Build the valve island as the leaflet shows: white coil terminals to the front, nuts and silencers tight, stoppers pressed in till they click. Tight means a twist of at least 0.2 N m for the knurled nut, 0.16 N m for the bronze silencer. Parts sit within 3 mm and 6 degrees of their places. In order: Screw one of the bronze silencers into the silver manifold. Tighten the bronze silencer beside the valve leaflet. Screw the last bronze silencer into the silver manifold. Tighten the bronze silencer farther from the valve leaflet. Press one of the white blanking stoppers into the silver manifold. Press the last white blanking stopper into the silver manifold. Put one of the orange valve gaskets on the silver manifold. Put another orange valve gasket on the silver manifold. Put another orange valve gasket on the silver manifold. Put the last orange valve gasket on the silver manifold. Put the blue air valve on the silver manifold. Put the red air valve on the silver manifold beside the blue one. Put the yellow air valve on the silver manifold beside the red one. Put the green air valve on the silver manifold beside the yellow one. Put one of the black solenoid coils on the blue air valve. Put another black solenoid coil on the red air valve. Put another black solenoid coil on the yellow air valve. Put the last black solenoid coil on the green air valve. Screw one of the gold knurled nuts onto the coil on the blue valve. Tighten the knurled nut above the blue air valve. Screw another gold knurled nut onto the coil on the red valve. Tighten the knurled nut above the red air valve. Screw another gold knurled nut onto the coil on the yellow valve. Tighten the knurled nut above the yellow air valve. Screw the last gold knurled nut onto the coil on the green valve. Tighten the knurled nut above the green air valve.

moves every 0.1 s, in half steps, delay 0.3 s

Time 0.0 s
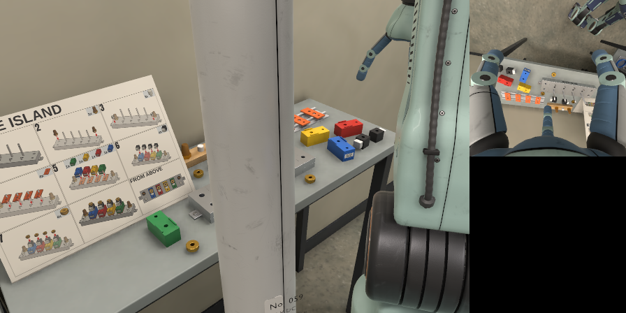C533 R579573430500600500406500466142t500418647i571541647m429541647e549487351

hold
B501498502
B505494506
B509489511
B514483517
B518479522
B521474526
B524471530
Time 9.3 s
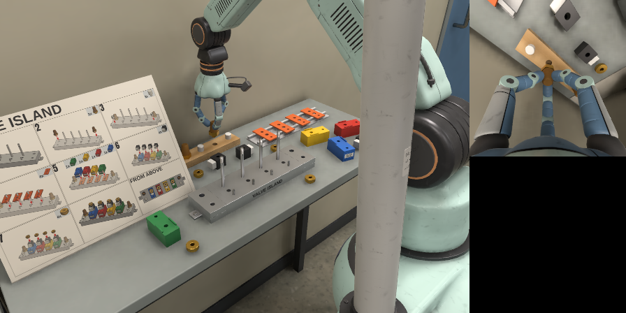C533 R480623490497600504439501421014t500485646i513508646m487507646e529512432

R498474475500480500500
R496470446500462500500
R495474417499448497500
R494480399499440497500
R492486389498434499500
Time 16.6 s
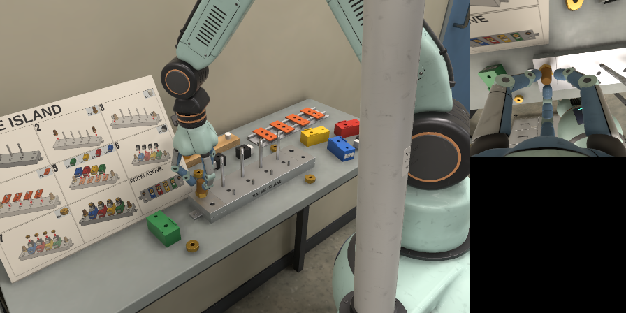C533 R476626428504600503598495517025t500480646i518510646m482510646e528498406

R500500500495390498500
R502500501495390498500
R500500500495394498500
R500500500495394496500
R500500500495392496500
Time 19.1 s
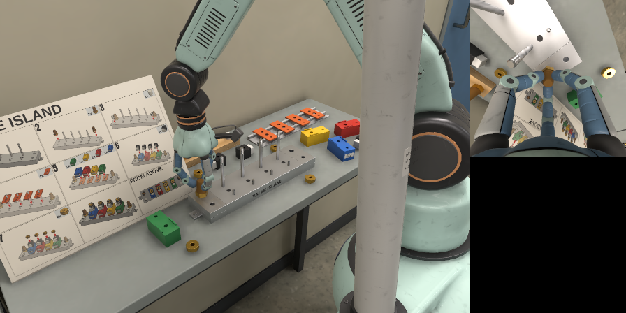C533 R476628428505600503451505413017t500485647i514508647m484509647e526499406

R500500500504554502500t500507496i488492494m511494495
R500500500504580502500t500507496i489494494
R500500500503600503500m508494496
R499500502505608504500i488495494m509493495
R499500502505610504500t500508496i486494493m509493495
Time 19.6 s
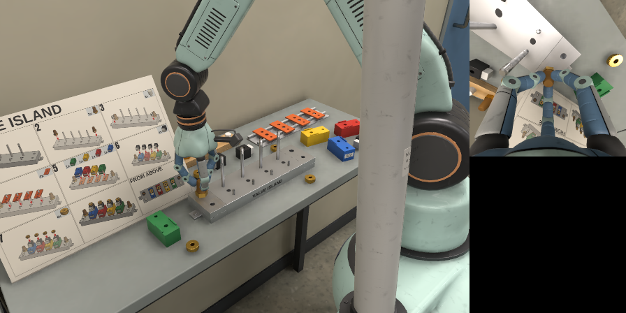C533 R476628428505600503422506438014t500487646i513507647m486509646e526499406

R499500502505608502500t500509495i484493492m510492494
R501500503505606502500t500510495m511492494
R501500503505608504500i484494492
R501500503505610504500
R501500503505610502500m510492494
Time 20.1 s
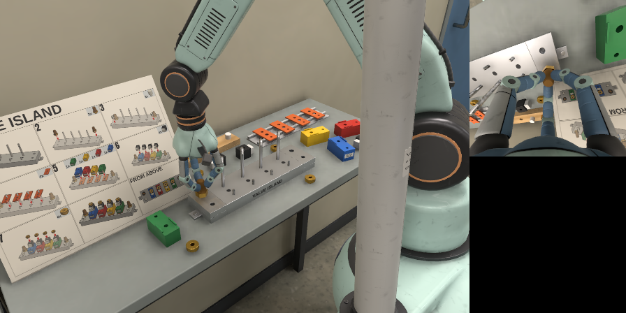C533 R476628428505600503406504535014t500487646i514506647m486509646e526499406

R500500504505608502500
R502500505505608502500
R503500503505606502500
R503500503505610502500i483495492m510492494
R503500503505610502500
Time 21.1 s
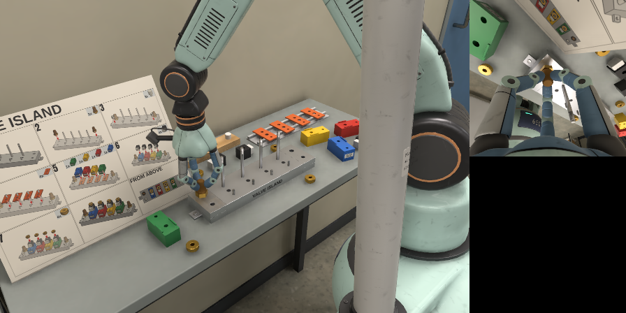C533 R475628428504600503576495564013t500486646i513506647m486507646e526499406

R504500500504568500500t501508496i488496494m509496495
R504500500503540499500t500503499i496498498m503499499
R504500500500516500500t500499500i501500500m499501500
R504500500500504500500t500497500i503502500m498502500
Rt500495500i504503500m496502500
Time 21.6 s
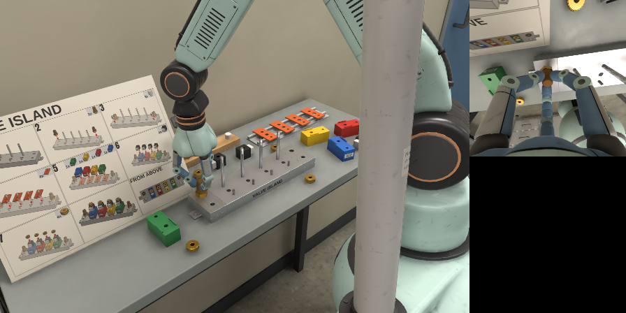C533 R475628428504600503600496497014t500485646i513506647m485507646e526499406

Rt500495499i506504499m496503500
R500502500t500496500i504503500m498502501
Rt500498500
hold
R500492500498486499500t500501500
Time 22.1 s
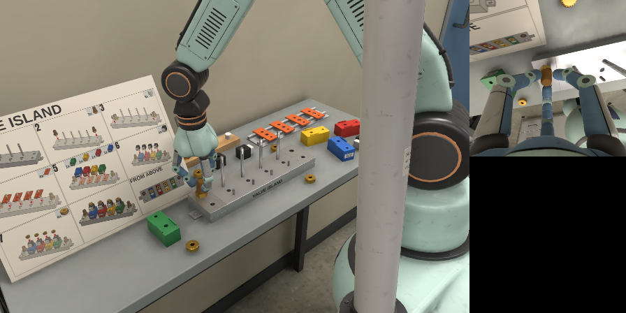C533 R476629428505600503600496495026t500478646i518509646m481510646e526499406

R500482500498460499500
R500480500498432499500
R500490500497408497500
R500498500495396496500
R500500500495394498500
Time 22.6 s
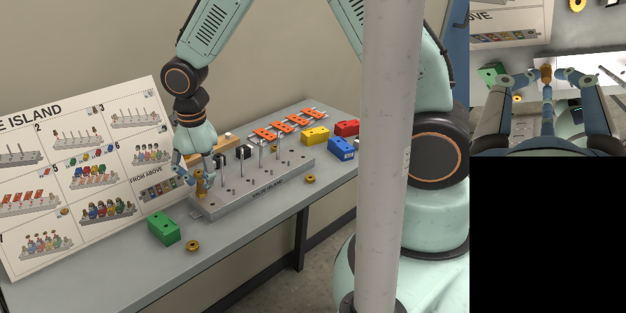C533 R476626428504600503597495524027t500479646i519510647m481510647e528498405

R500500500495392498500
R500500500495392496500
R500500500495392496500
R500500500495394498500
R500500500495396498500
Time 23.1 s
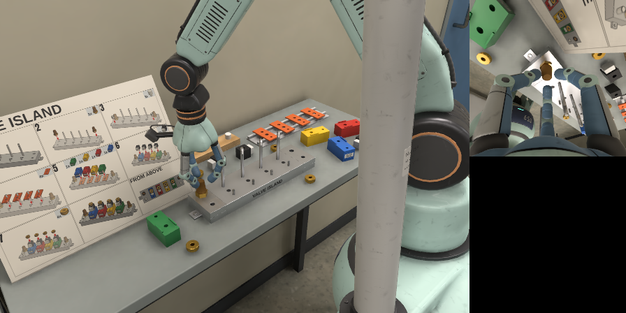C533 R476625428505600503531495595027t500479646i519510647m481510647e528498405

R500500500495394496500
R500500500495390496500
R500500500495392498500
R500500500495394498500
R500500500495394498500
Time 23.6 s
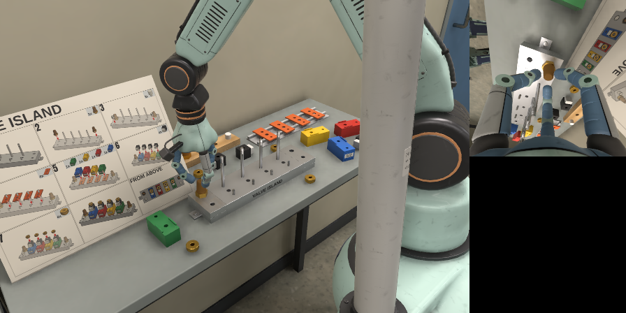C533 R476625428505600503434501575026t500479646i519510647m481510647e528498405

R500500500495392496500
R500500500495396496500
R500500500495392498500
R500500500495392498500
R500500500496394498500
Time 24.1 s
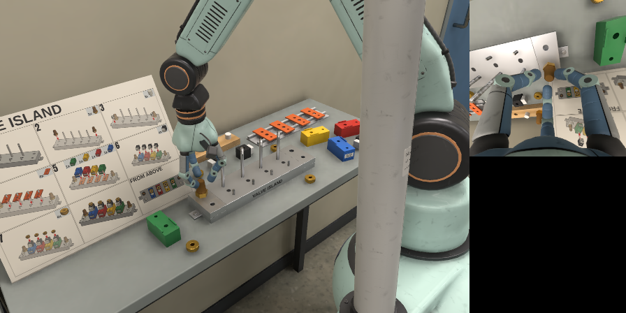C533 R476625428505600503401505485026t500479646i519510647m481510647e528498405

R500500500496394498500
R500500500495394496500
R500500500495392496500
R500500500495394498500
R500500500496394498500
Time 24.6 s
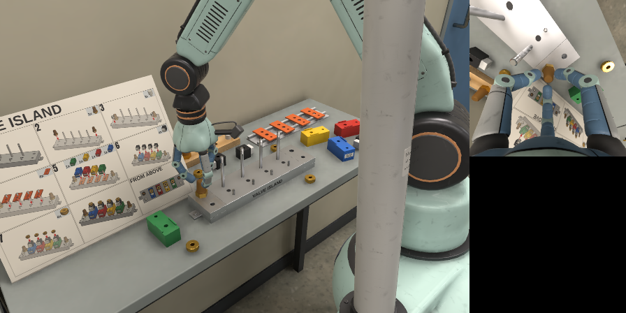C533 R476625428505600503463504407026t500479646i519510647m481510647e528498405

R500508500496406498500
R500518500497420497500
R500520500499444497500t500505500i495498500m505498500
R500510500498472499500
R500502500t500505500i495497500m505497500
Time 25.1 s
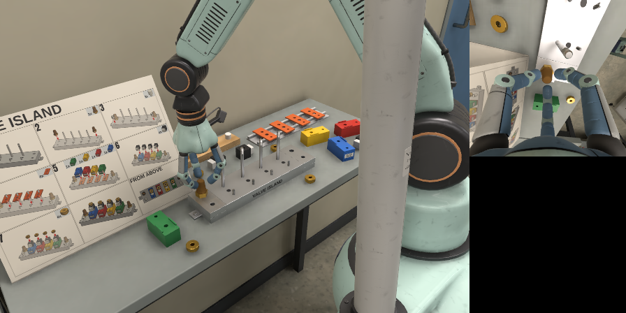C533 R476627428505600503552500414026t500479646i519510647m481510647e526499406

Rt500505500i495497499m501499499
Rt500499500i495497500
Rt500499500i495497500
Rt500505498i496498497m507496497
R500500500502516501500t500509496i492495494m512494495
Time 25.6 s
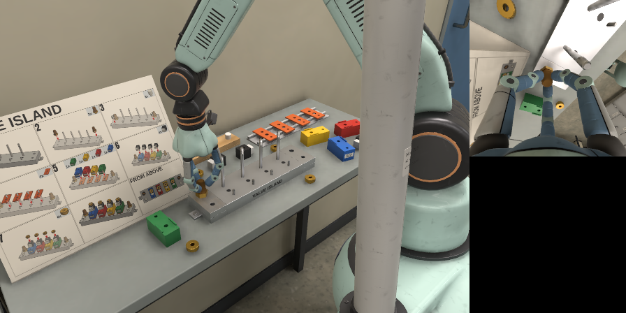C533 R476628428505600503562499421017t500483647i512507647m484509647e526500406

R500500500504544502500t500509496i491495494m513493494
R500500500504572502500m511493495
R500500500503598503500i490496495
R500500500505612504500t500509496i489496494m510492494
R501500503505616502500t500510496i487495493m512490493
R501500503505616502500t500510495i486494492m513489492
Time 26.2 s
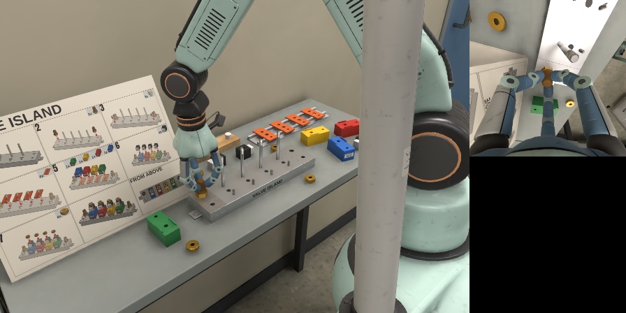C533 R476629428505600503525502403014t500485646i512506646m486509647e526499406

R499500502505616502500t500510495
R499500502505614502500i486494493m513488492
R501500503505616502500
R501500503505614502500
R501500503505614504500
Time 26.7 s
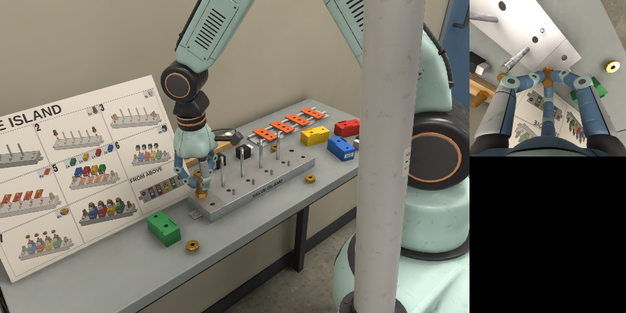C533 R476629428505600503425506434013t500486646i512507646m487510646e525500406

R503500503505618504500
R503500503505618502500
R503500503505616502500i485496493m512488492
R503500503505616502500
R503500503505614502500
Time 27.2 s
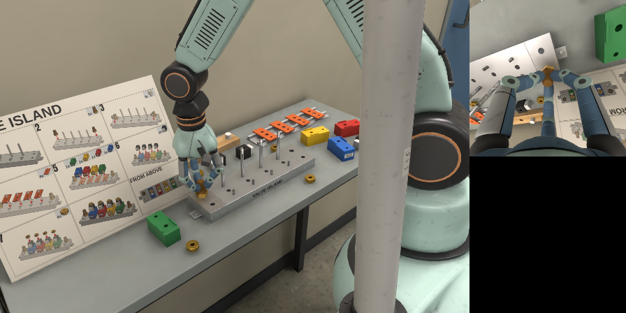C533 R475629428504600502408503538013t500486646i513506646m488510646e526500406

R504500502505616502500
R505500502505616502500
R505500502505618502500
R504500502505616502500t501511495i484497492m511489492
R504500502505616502500
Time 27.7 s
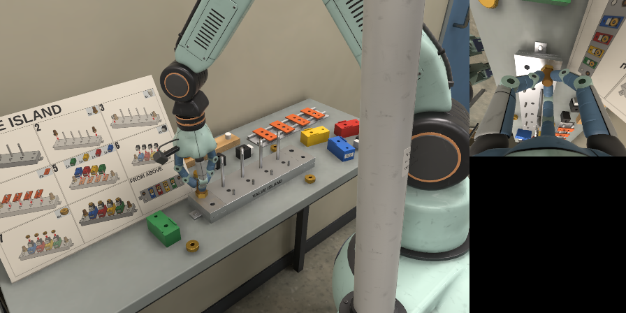C533 R475629428504600503492498600013t500485646i513506646m488509646e526500406

R504500500505618502500
R504500500505618502500
R504500500504604502500
R504500500504586502500
R503500499503560499500t501506498i492498497m507495497
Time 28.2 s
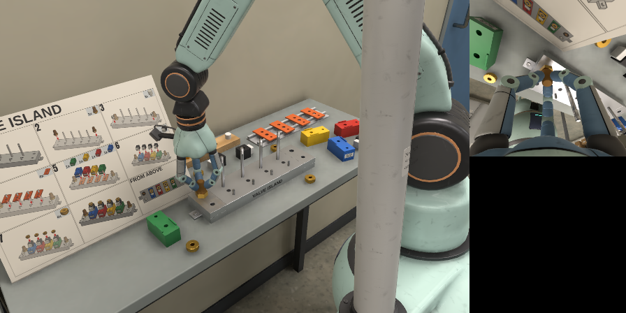C533 R475629428504600503586495551013t500485646i512506646m487508646e526499406

R503500499503528499500t500501500i501500500m501500500
R503500499500510500500t500498500i502501500m499501500
Rt500496500i504502500m497502500
R502502501t500495499i505503499m495503499
Rt500496499i505503500m496502500
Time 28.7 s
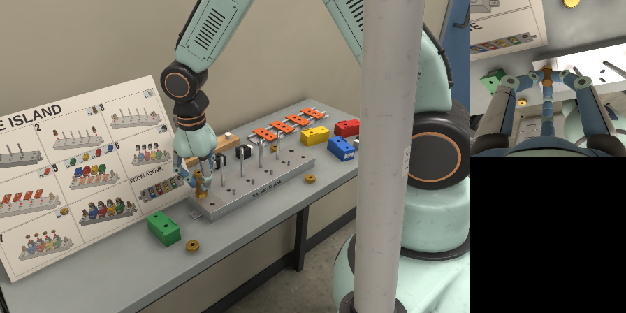C533 R476629428504600503600496496015t500484647i513507647m486508647e526499406

hold
R500494500500484500500
R500482500499460497500
R500480500497434497500t500501500
R498490499496412498500
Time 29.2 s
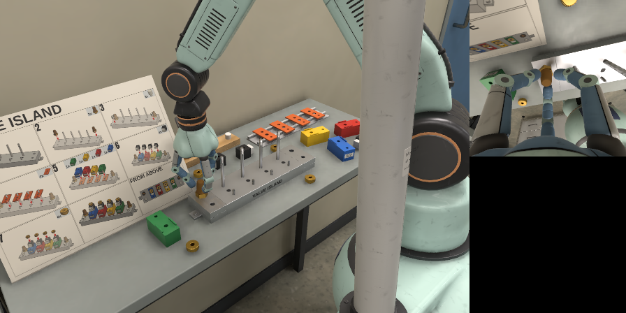C533 R476629428504600503600496497027t500478646i518510646m482511647e526499406

R500498500495400498500
R500500500495396498500
R500500500495398498500
R500500500495396498500
R500500500496394498500
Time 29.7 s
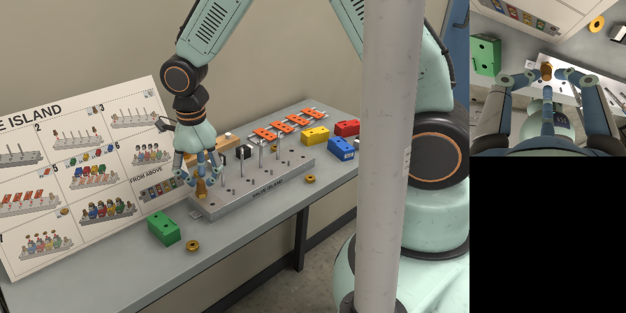C533 R476626428505600503575495566027t500479646i519510646m481511647e527498406

R500500500496396498500
R500500500495394496500
R499500502495396496500
R499500502495396498500
R500500500495396498500
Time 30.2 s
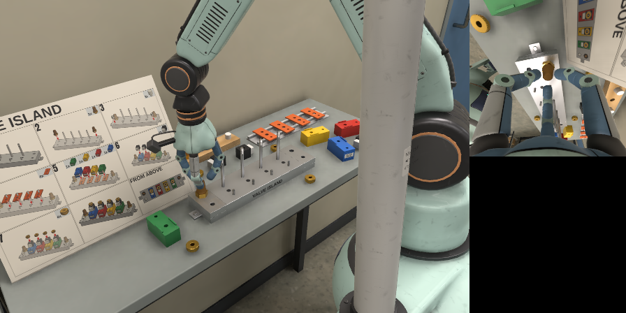C533 R476626428504600503485497599026t500479646i519510646m482509647e527498405

R501500498495394498500
R500500500495396496500
R500500500497396497500
R500500500495396498500
R500500500495394498500
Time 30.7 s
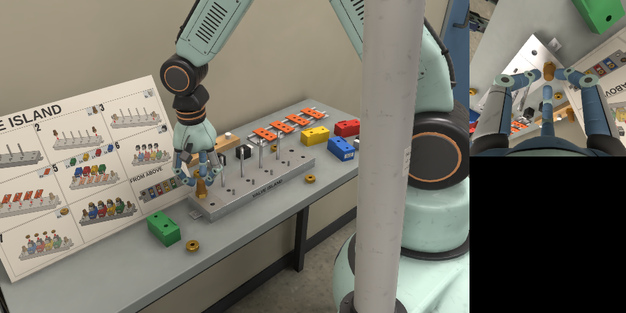C533 R476626428505600503408503540026t500479646i519510646m481510647e527498406

R500500500496396498500
R500500500497398497500
R500500500495398496500
R500502500495396498500
R500502500495396498500
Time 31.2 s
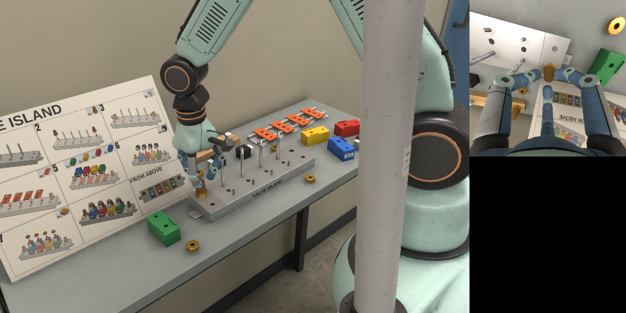C533 R476626428504600503417505445026t500479646i519510646m481510647e528498405

R500506500497406497500
R500518500496422498500
R500520500498446499500t500504501i496498501m505498500
R500510500500474500500
R500500500500492500500t500504500i495498500m505497500
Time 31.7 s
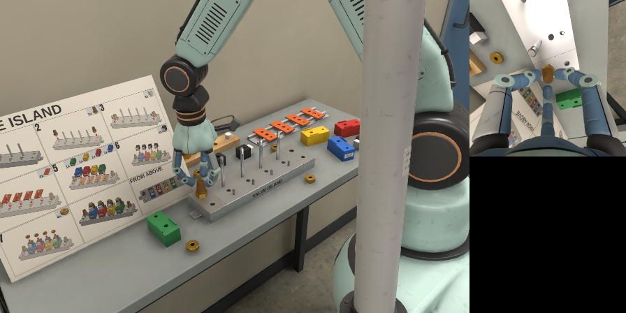C533 R476627428505600503495503400026t500479646i519510646m481510647e526499406

Rt500506500i494497500m501500500
Ri494497499m500500499
Rt500501500i497498500
Rt500503498i495497497m508495497
R500502500500516500500t500507496i491494494m513493495
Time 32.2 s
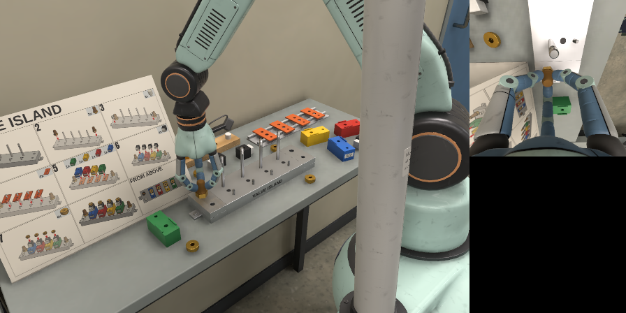C533 R476629428504600503514502401017t500485647i513508647m484509648e526499406

R500502500502542501500t500508496i490494494
R500500500504570502500
R502500501504594502500i488495494m511492494
R502500501505606502500t500509495i487495493m511490493
R502500501505614502500t500510495i485494492m513489492
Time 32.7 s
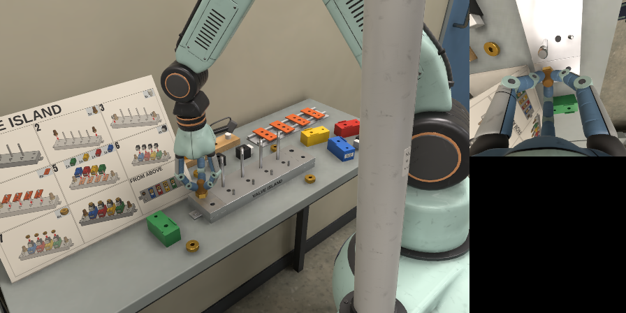C533 R476629428505600503483504402014t500486647i513506647m486509647e526500406

R502500501505612504500
R501500503505614504500
R501500503505610502500
R501500503505614502500i484495491m512488492
R501500503505612502500
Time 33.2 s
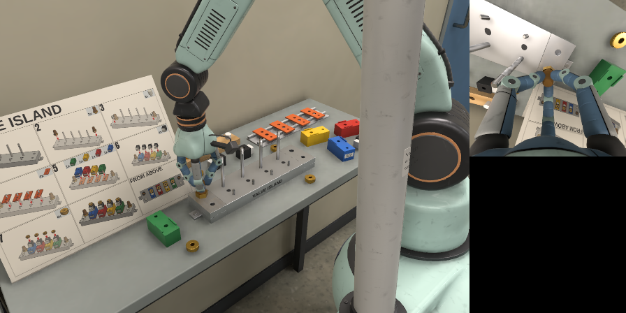C533 R476629428505600503406505465013t500487646i513506647m487510647e526500406

R501500503505612504500
R503500503505612504500
R503500503505612502500
R503500503505612502500
R503500503505614502500i483496492m510488493
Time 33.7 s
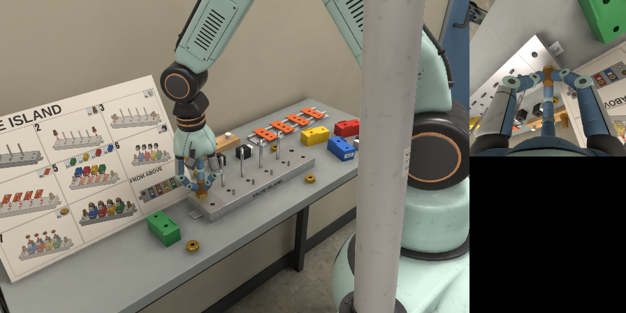C533 R476629428504600503425501566013t500486646i514506646m487509647e526500406

R503500503505602502500
R503500503504584502500
R505500502504556502500t500506498i491498497m506495497
R505500502502528501500t500501500i501500500m501501500
Rt500498500i502501500m499502500
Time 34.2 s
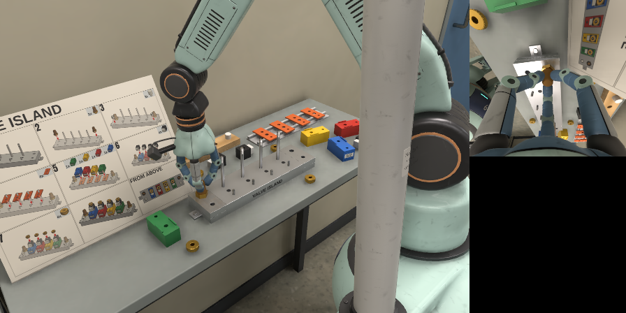C533 R475629428504600503512497599013t500485646i513506646m487507647e525500406

R504502502501502498500t500497500i503503500m496503500
Rt500491499i508506500m491505500
Rt500490499i508507499
Rt500493499i505504500
Rt500498500i501502500m498501500
